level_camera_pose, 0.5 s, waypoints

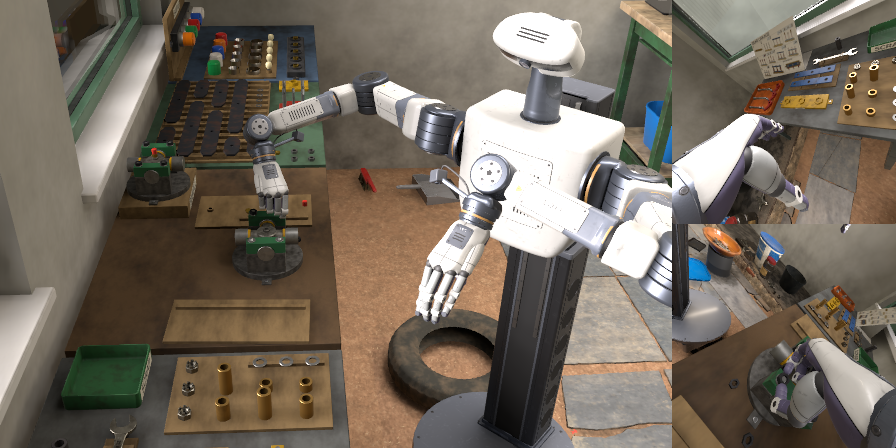R -140 987 1646, 0 100 0, 36 0 -93, 7, tips 19 31 106, 18 63 108, 6 43 74, -10 40 66, -22 39 59. L 190 785 1041, 0 100 0, 66 0 75, 96, tips 15 12 123, 21 -106 124, 4 -106 125, -13 -107 122, -28 -104 102. Base. Camera 1085, 0 52 85, 100 -1 0
R465747661500600500536500407007t500500500i500500500m500500500r500500500l500500500 L548696510500600500566500575096t500500500i500500500m500500500r500500500l500500500 B500500500

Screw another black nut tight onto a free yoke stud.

R465747661500600500545500411005t498500501i501495500
